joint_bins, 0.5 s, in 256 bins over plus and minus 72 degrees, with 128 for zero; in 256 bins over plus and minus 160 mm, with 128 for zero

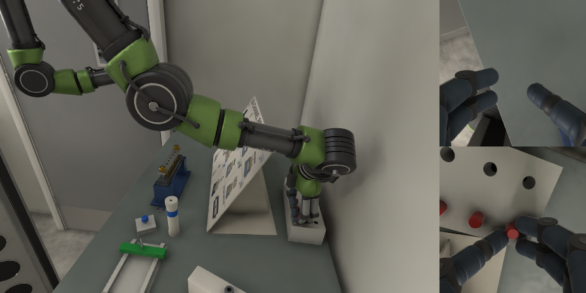R joints 38 27 51 36 -91 70, 525 -494 73, -1 -3 -100, -36 -93 3, 6, tips 0 -12 145, 12 11 146, -12 9 146. L joints -13 -6 103 26 -71 118, 465 109 119, 11 13 -99, 37 -93 -8, 26, tips 0 22 145, 12 -21 147, -12 -21 147. Torso joints 826. Base. Camera 68 -754 533, 53 70 -47, 80 -60 2

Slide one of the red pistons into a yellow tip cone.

128 124 149 129 114 138 2 128 128 128 128 128 128 128 128 128 128 128 128 128 128 128 53 128 128 128 128 128 128 128 128 128 128 128 128 128
